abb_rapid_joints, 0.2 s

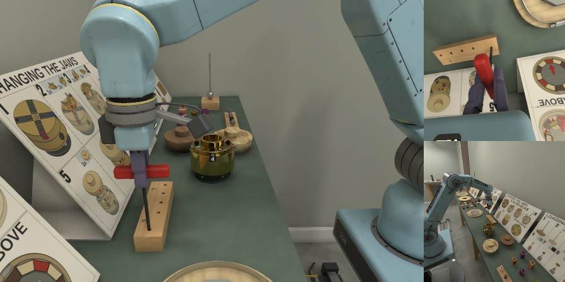R joints -2 29 13 86 -29 78 -5, 587 100 132, 0 0 -100, 1 100 0, 15. Torso joints 434. Camera 493 474 350, -2 -92 -40, -100 3 -1
MoveAbsJ [-1.9,28.8,13.2,86.4,-28.8,77.5,-4.9], vmax, fine, tool0;
g_MoveTo 14.6;
Set_torso [434.5];

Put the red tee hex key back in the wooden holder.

MoveAbsJ [-2.0,29.3,13.1,87.3,-28.3,75.9,-4.2], vmax, fine, tool0;
g_MoveTo 0.0;
